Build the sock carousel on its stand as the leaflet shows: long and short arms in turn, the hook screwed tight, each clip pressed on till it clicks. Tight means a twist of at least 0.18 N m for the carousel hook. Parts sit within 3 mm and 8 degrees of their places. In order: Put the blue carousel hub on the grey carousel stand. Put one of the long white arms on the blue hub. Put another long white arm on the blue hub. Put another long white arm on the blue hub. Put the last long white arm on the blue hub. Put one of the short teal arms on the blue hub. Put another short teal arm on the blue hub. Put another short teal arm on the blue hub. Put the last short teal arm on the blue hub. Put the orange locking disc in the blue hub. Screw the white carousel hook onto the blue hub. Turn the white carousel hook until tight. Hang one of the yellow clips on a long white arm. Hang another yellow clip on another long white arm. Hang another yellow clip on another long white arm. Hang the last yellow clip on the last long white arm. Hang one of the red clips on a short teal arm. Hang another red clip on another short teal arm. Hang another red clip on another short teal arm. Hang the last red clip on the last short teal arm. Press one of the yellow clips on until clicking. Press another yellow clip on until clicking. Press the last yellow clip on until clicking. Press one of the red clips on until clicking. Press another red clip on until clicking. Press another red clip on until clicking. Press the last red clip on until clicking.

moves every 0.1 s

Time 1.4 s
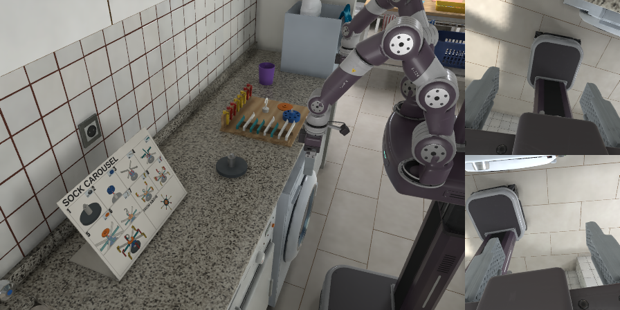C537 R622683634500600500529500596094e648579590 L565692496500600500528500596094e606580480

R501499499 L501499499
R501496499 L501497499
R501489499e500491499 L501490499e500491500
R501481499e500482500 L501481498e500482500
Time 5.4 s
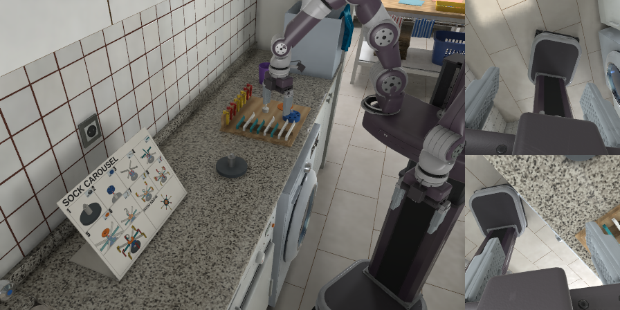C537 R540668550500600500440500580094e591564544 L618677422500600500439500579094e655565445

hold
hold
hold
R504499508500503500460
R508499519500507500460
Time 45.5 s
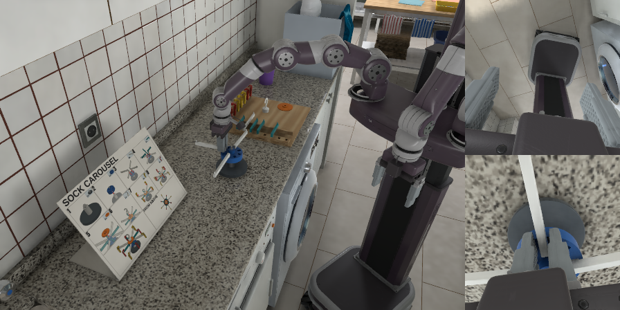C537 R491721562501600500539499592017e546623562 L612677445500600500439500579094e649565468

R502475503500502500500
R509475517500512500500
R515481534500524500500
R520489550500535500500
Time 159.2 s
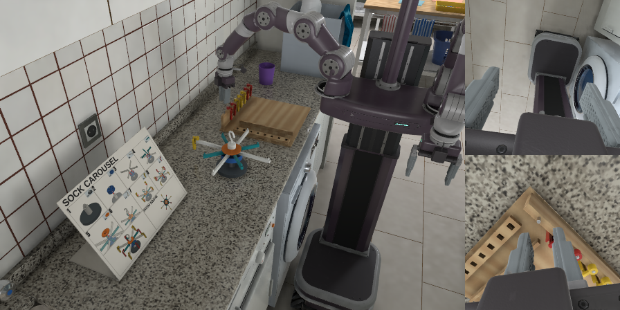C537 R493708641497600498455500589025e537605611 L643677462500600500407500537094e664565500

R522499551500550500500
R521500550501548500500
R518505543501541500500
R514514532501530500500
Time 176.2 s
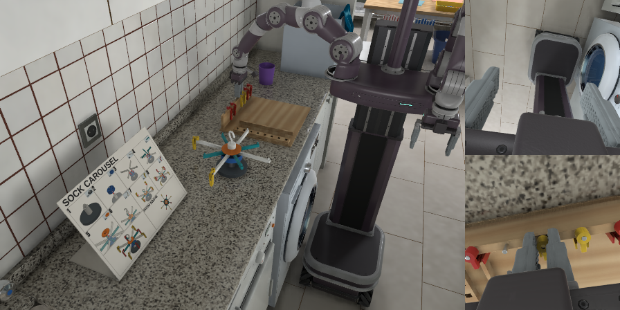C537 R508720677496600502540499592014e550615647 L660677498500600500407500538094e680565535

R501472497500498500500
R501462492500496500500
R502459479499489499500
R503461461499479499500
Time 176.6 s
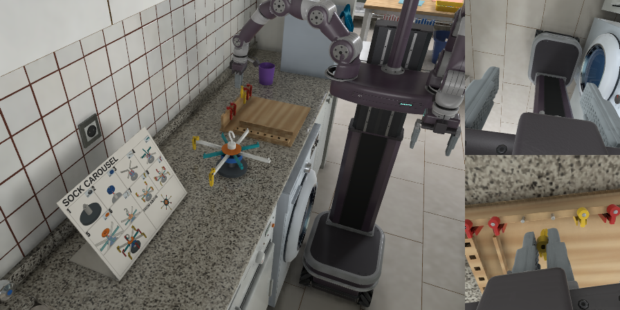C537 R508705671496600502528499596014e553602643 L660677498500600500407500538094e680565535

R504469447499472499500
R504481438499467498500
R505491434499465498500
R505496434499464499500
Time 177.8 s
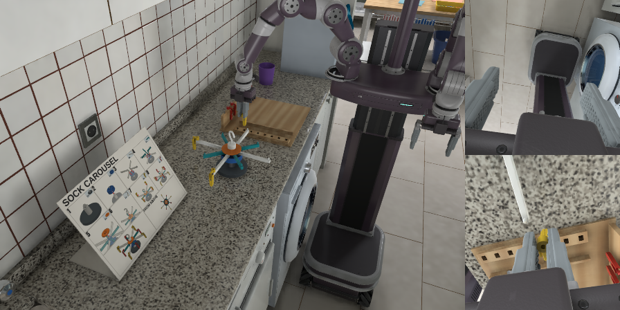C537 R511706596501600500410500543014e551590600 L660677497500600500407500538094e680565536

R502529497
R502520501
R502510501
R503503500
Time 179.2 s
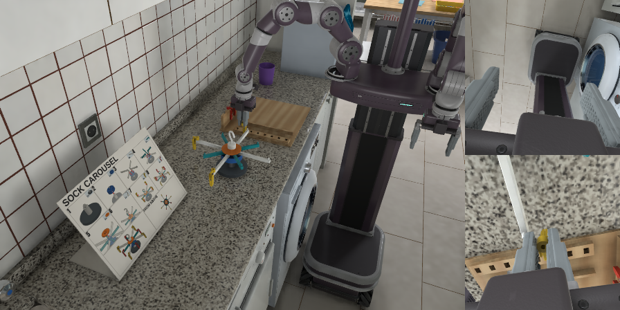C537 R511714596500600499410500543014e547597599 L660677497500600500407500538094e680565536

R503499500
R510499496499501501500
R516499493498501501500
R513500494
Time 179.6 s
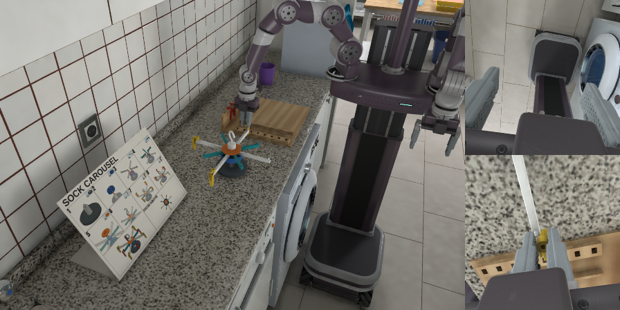C537 R515714594499600498410500544014e549596598 L660677497500600500407500538094e680565535

R507501497
R503502499
R501503500
R501504501
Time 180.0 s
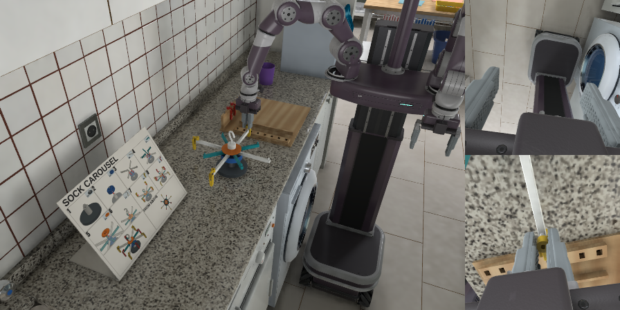C537 R516716593499600498410500544014e549596598 L659677497500600500407500538094e680565536

R502505501
R502504501
R501503500
R500502499
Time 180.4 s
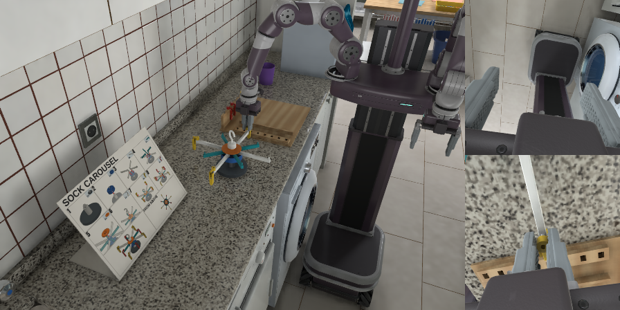C537 R516718593499600498410500544014e548598598 L660677497500600500407500538094e680565536

hold
hold
hold
hold
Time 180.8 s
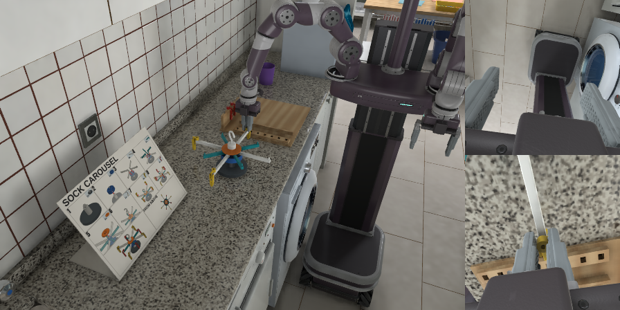C537 R516718593499600498410500544014e548599597 L659677497500600500407500538094e680565536

R502499501500500500511
hold
R501499500
hold
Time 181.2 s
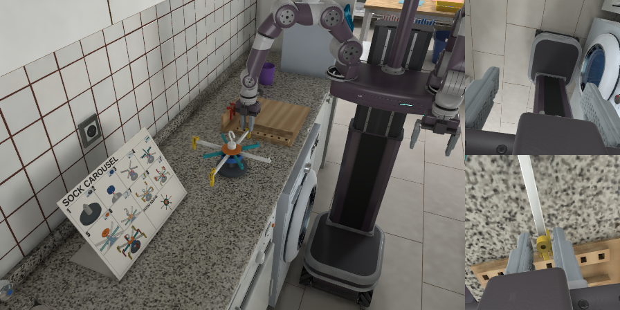C537 R516718593499600498410500544025e547599597 L659677497500600500407500538094e680565536

R501495500
R502483501
R502475506500503500500
R500477520500509500500
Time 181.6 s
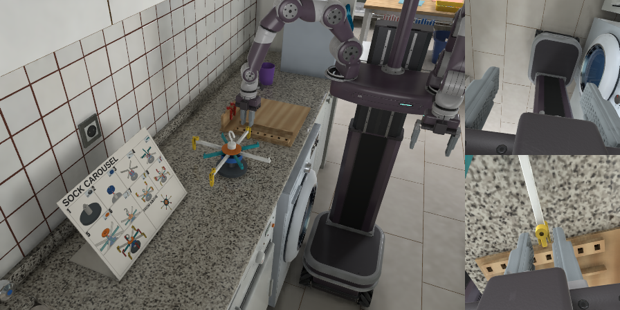C537 R516711595499600498412500547025e550594598 L660677497500600500407500538094e680565536

R499484536499516500500
R499492551499523500500
R499497560500528500500
R498499563501529500500
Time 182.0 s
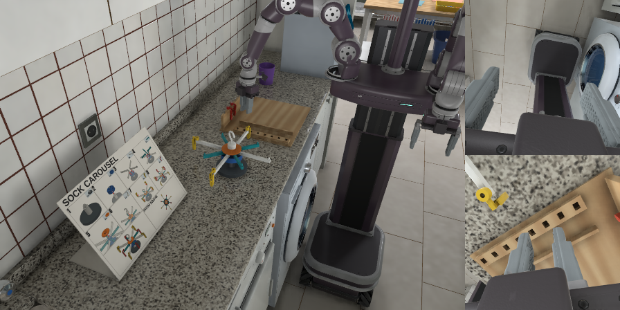C537 R515708618498600497434501575025e552591612 L659677497500600500407500538094e680565535

R498500563501529500500
R498500563501530500500
R499499563501530500500
R498499563501529500500
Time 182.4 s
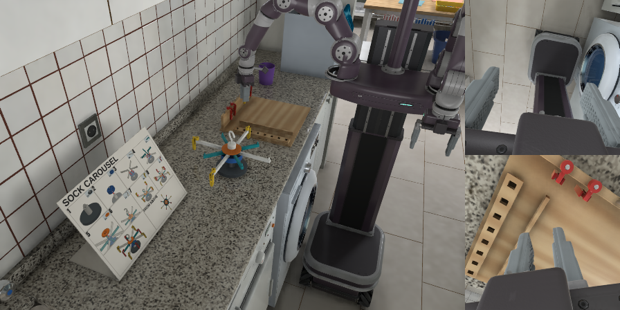C537 R514708645497600498474501596025e553594628 L660677497500600500407500538094e680565535

R498500563501529500500
R498500563501529501500
R498500563501529501500
R498501560501528500500
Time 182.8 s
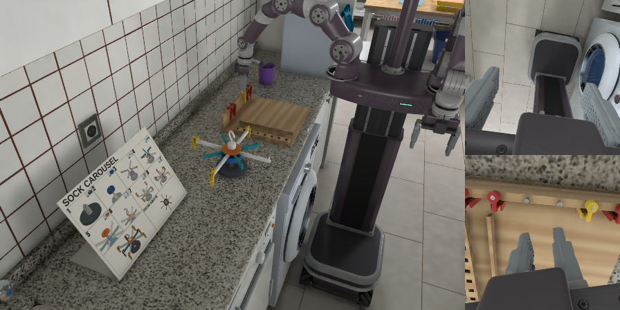C537 R513708673496600499517502598025e555600643 L660677498500600500407500538094e680565535

R499504552501524500500
R499512537502517500500
R499518522502511500500
R500517509501505501500
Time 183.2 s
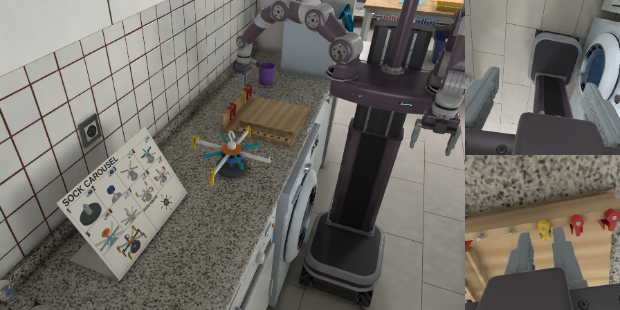C537 R513714687497600501540501592025e555610652 L660677498500600500407500538094e680565535

R501511502
R501505499
R501501499
hold
hold
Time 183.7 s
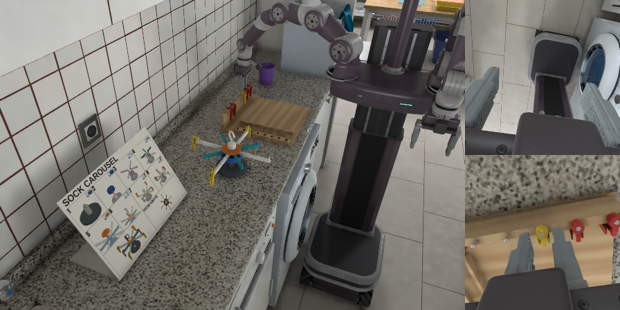C537 R513716688496600501540501592025e554613653 L660677498500600500407500538094e680565535

hold
hold
R500499498
hold
hold
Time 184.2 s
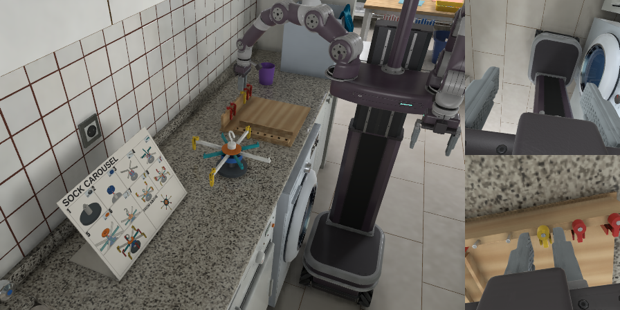C537 R513717687496600501540501592025e554613653 L660677498500600500407500538094e680565535

hold
R500503500
R500507501501500499500
R500509500
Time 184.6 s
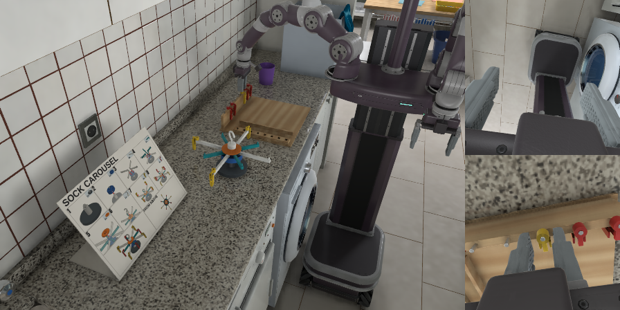C537 R512719688497600502540500592025e554615653 L660677498500600500407500538094e680565535

R500510500
R501508500
R501504500
R501502499
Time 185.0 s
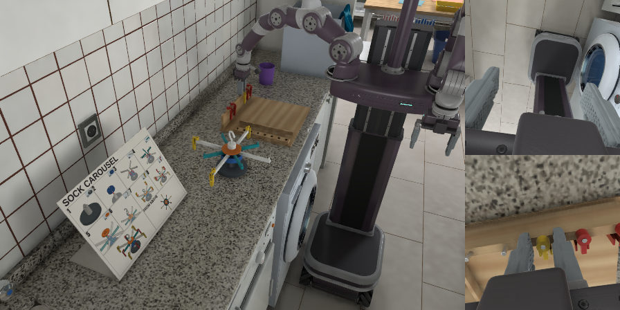C537 R512722688497600502540499592025e553618653 L660677498500600500407500538094e680565535

R501500499
hold
hold
R501499500500500500475
hold
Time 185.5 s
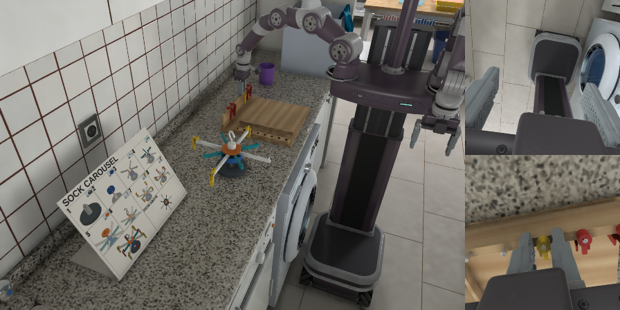C537 R512722688497600502540499592014e553618653 L660677498500600500407500538094e680565535

hold
hold
R501493499
R501483499
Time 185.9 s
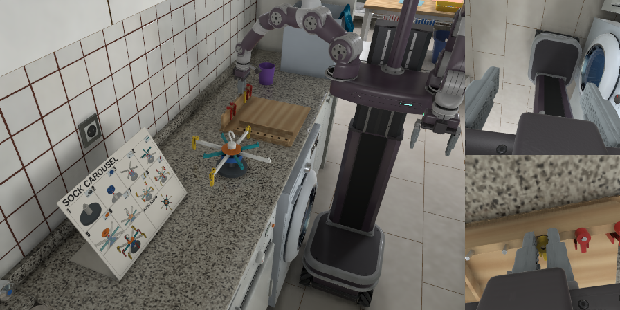C537 R512720687497600502540499592014e553617653 L660677498500600500407500538094e680565535

R502471497
R503461492
R505458479
R508461460499501499500
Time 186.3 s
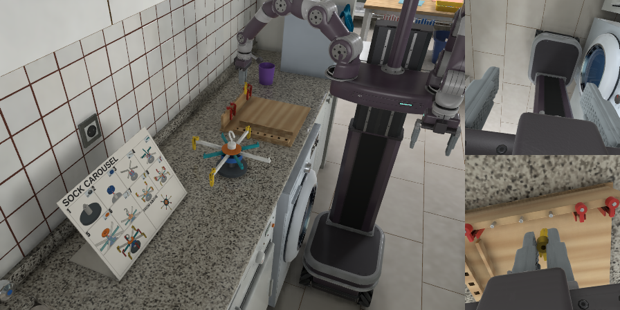C537 R514704681496600503540499592014e556603649 L660677498500600500407500538094e680565535

R511470445
R513481437
R514490434
R514496433
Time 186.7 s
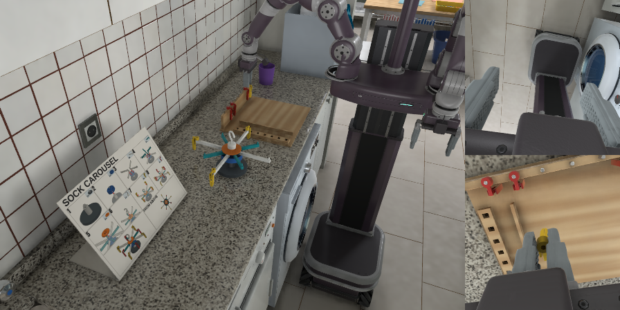C537 R518697654497600503540499591014e559588633 L660677497500600500407500538094e680565536

R514499433498501498500
R514499434
R514499434
R514499433
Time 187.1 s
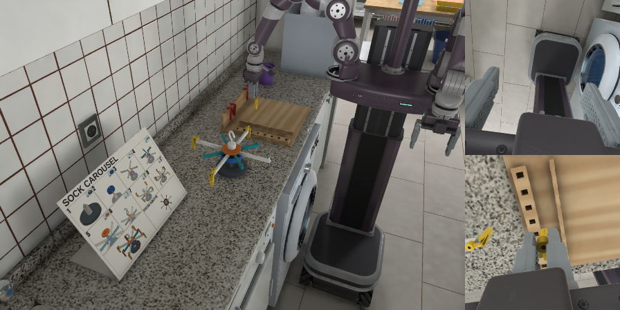C537 R523697625498600502541499591014e561582617 L660677497500600500407500538094e680565536

R515499433
R515500434498501499500
R514500434
R514499434
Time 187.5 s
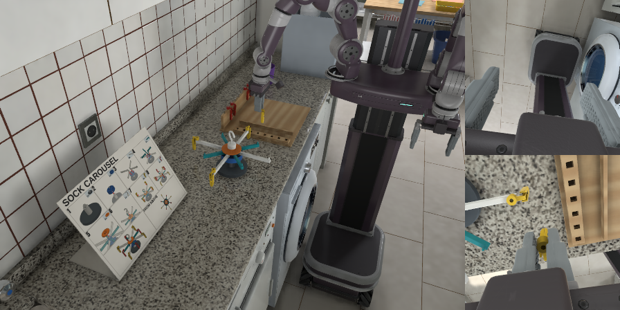C537 R529697595498600502542499591014e563579600 L660677497500600500407500538094e680565536

R515499434498500499500
R514499434
R514500434
R514500434498501499500
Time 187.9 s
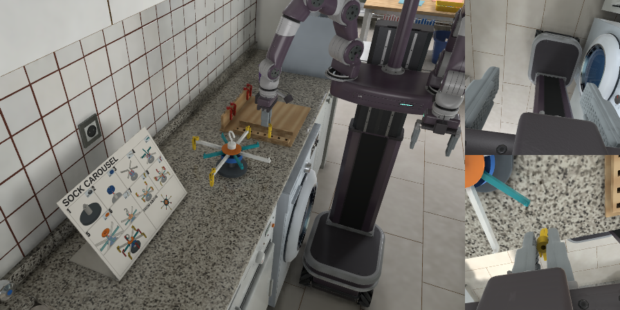C537 R534697566499600502542499591014e566580584 L660677497500600500407500538094e680565536

R514505439
R512514447
R508524463
R504532484
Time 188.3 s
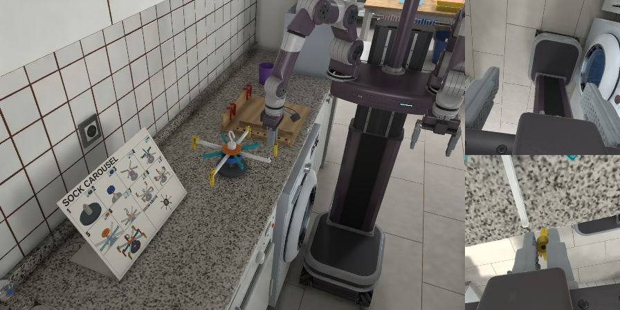C537 R538706546500600501543499590014e566587569 L660677497500600500407500538094e680565536

R502530497
R501521501
R502511502
hold
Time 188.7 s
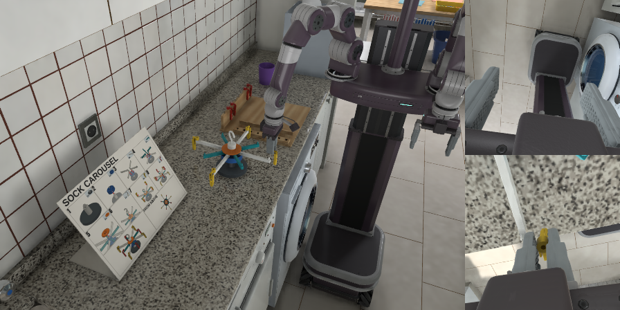C537 R538714546500600500543500590014e563595566 L660677497500600500407500538094e680565536

R501500500
hold
hold
hold
hold
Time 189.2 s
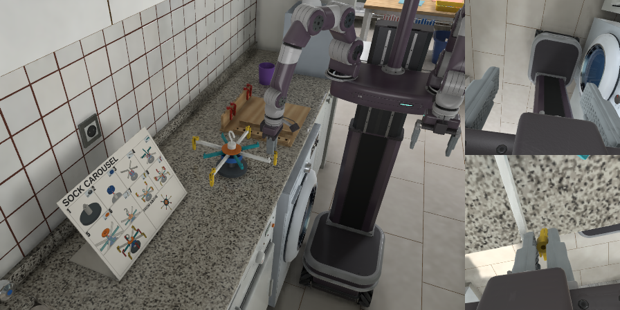C537 R538714546500600500543500590014e563595566 L660677497500600500407500538094e680565536

R501499502
hold
hold
hold
R499499496
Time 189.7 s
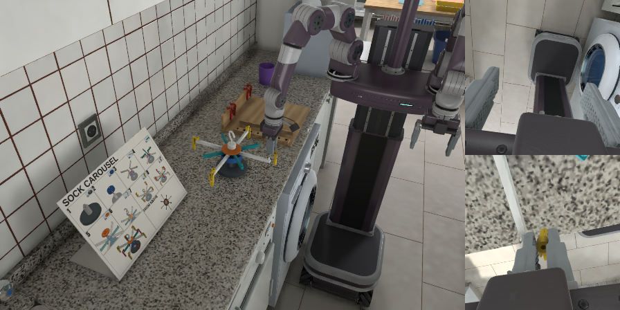C537 R538714547500600500543500590014e563595566 L660677497500600500407500538094e680565536

R496500486500499500500
R495501484
R497501490
R499501495
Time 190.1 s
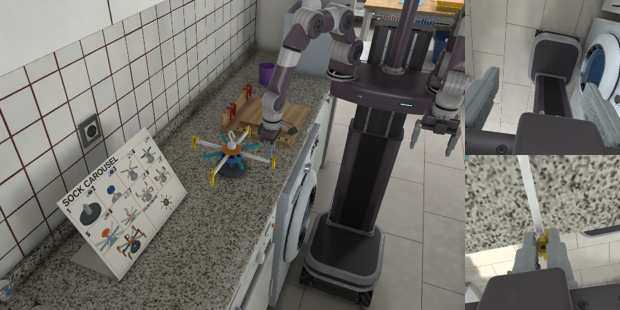C537 R535715541500600501542499591014e563597563 L660677497500600500407500538094e680565536

R501502500
R501503501
R501505501
R501505501
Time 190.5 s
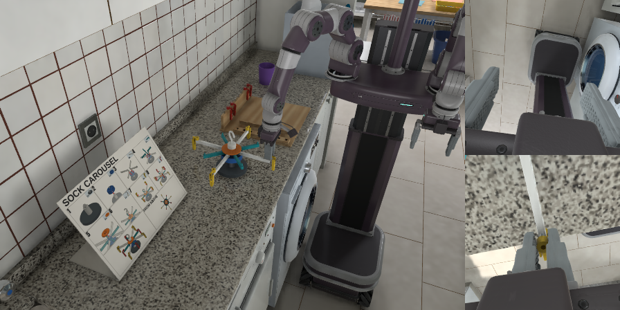C537 R536717541500600500542500591014e562599563 L660677497500600500407500538094e680565536

R501505501
R500503501
R499501501
hold
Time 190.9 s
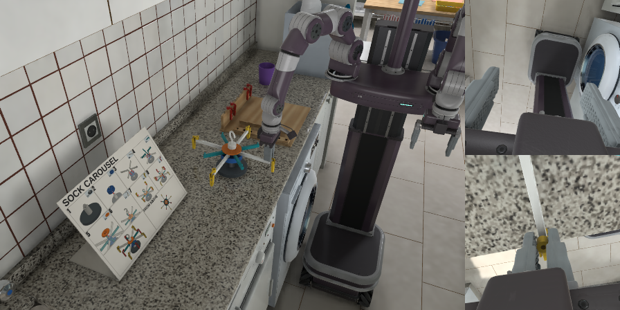C537 R535718541500600500542500591014e561600563 L660677497500600500407500538094e680565536

hold
hold
R501499501500499500511
hold
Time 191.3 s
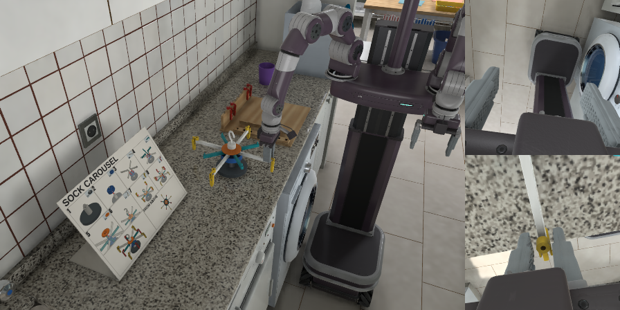C537 R535718541500600500541500591025e561600563 L660677497500600500407500538094e680565536

hold
hold
R501492501
R501480501
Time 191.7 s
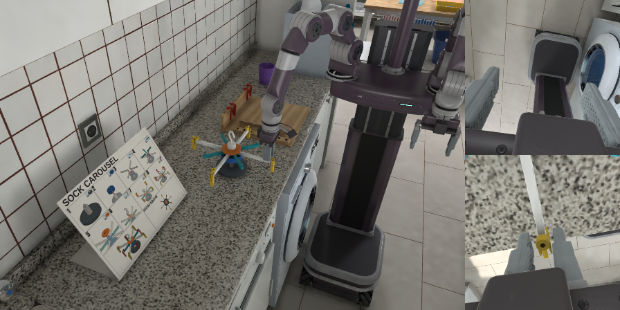C537 R535716541500600500541500591025e561599563 L660677497500600500407500538094e680565536

R498475509
R492478524
R486486540
R480494553
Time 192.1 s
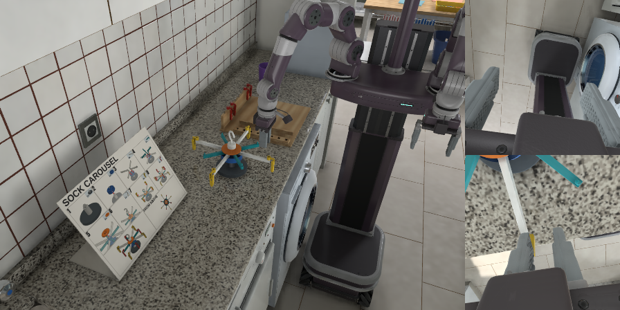C537 R530708554500600500541500591025e561592571 L660677497500600501407500538094e680565536

R477499560500500501500
R477500561501499501500
R477500561
R478500561
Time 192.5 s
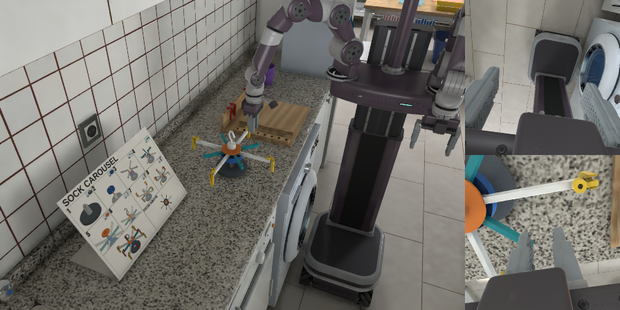C537 R520708581500600499541501591025e554591587 L659677497500600500407500538094e680565536

R478499561501500502500
R477499561
R477500562502499501500
R477500562502499501500
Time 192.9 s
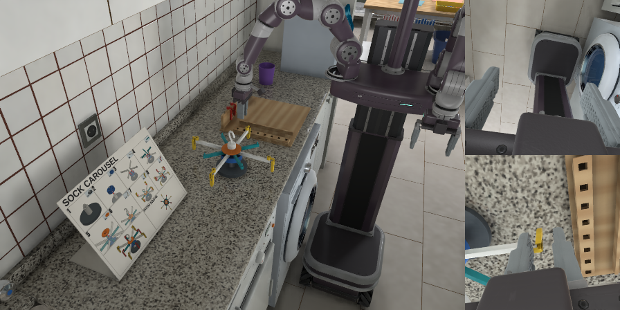C537 R510709607498600500540501592025e550593604 L660677497500600500407500538094e680565535

R477500562
R477499561
R478499560501499502500
R478500558
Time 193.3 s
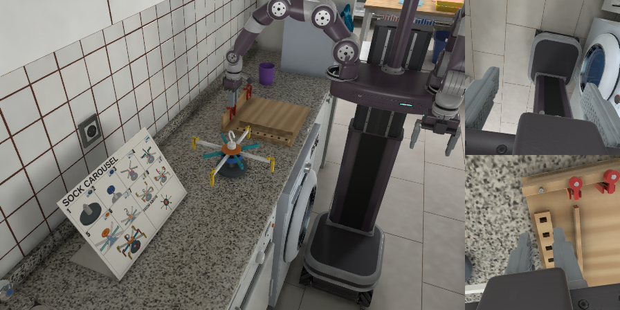C537 R500708634497600500539501592025e546598620 L660677497500600500407500538094e680565535

R482506549
R488515534502500501500
R493518519
R497515507
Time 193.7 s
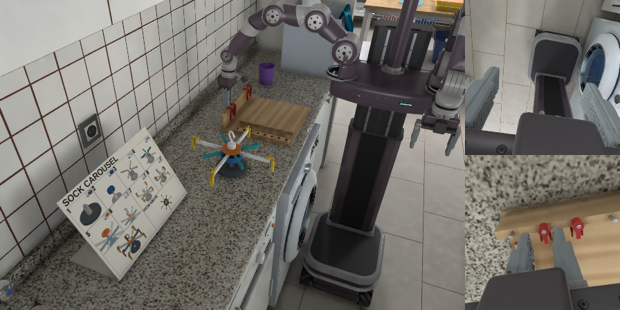C537 R495714647497600501539501592025e543608629 L659677498500600500407500538094e680565535

R500510501
hold
hold
hold
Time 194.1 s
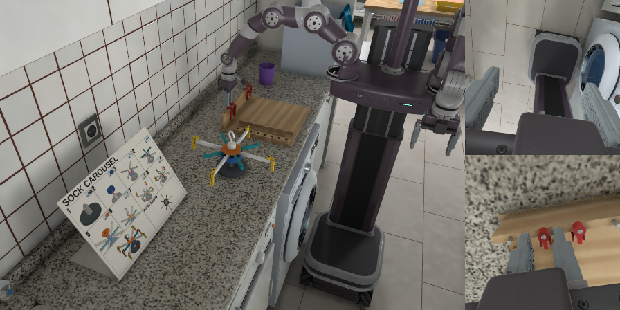C537 R495716647496600501539500592025e543610629 L660677497500600500407500538094e680565535

R502503501
R502508500500501500500
R502510500
R502510500
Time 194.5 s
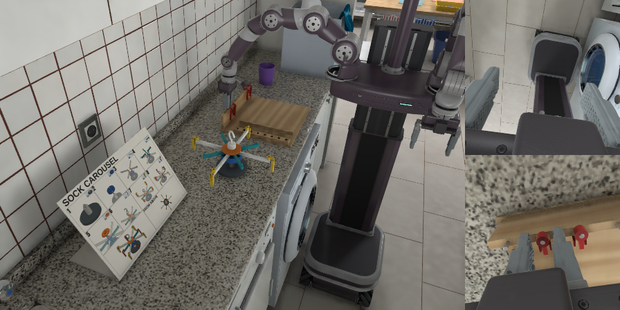C537 R495720647497600501540500592025e542612629 L660677497500600500407500538094e680565535

R501508500
R501505500
hold
hold
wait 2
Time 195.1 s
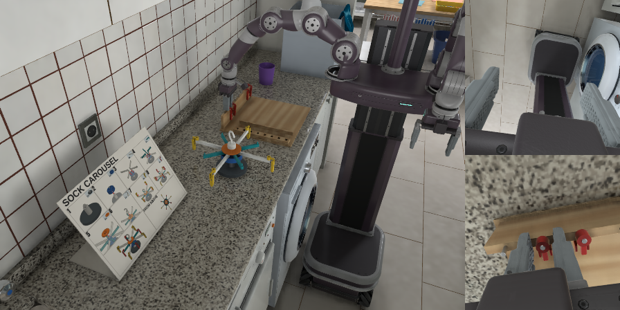C537 R495722647497600501540500592025e541614630 L660677497500600500407500538094e680565535

R501499500
hold
R502499499
hold
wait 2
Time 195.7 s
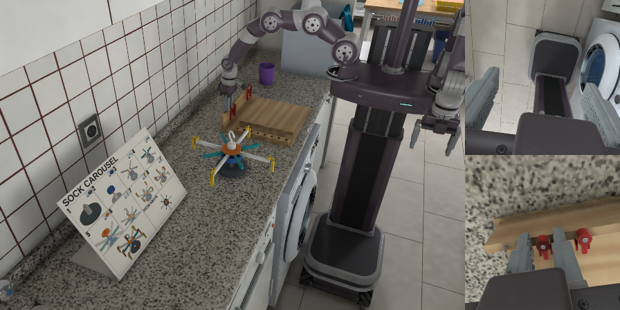C537 R495722647497600501540500592025e541614629 L660677497500600500407500538094e680565535

R501499500500500500475
hold
hold
hold
R501493500
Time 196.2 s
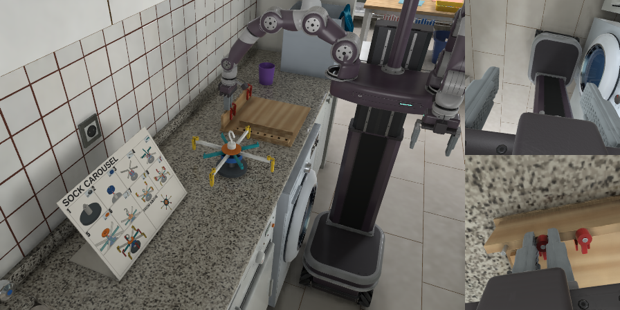C537 R495722647497600501540500592014e541614629 L660677497500600500407500538094e680565535

R501483500
R500471498500497500500
R499461492500492500500
R498459480500480499500
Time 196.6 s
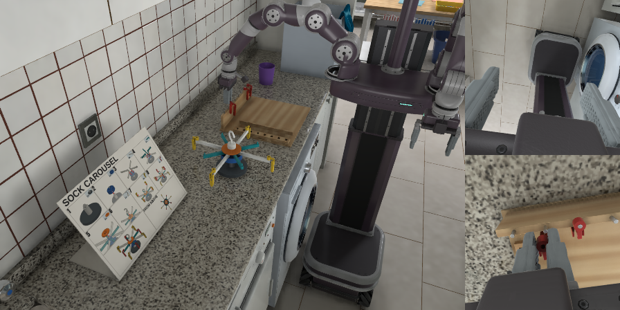C537 R494711645496600502535500594014e544605628 L660677498500600500407500538094e680565535

R496462464500464499500
R494471454499453499500
R493482451499450498500
R493491451500449498500
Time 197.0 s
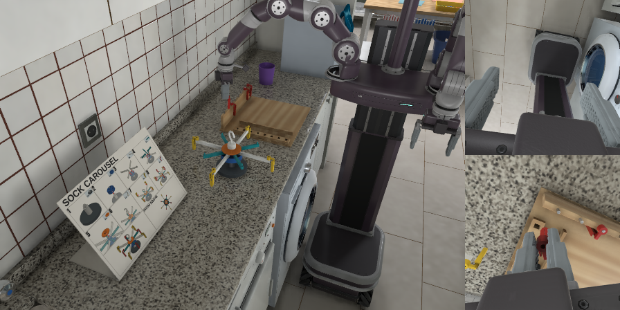C537 R492698627497600500471500596014e545597617 L660677497500600500407500538094e680565536

R493496451500449499500
R493498451499449500500
R494499451499449500500
R494499451500449500500
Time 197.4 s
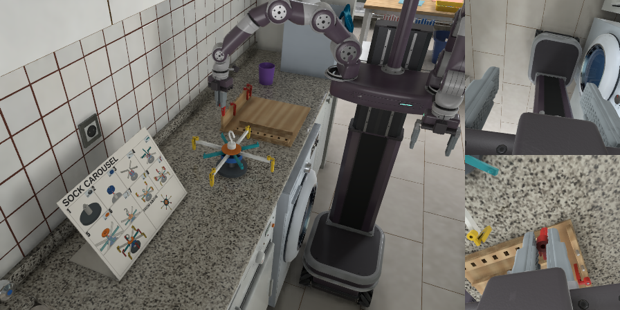C537 R488698605500600499412500548014e543598605 L659677497500600500407500538094e680565536

R494499451500449500500
R494504455500452500500
R495515460500458500500
R496525472500470501500
